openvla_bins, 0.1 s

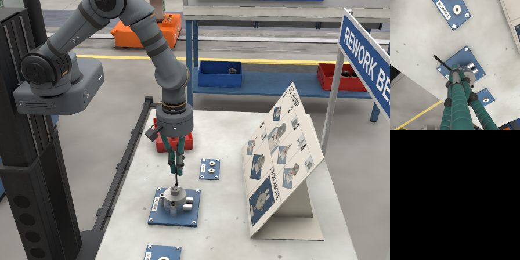R -51 115 1161, 2 86 51, 100 -2 0, 10. Camera 794, -1 -85 -52

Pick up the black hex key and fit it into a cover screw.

128 129 129 128 128 128 0
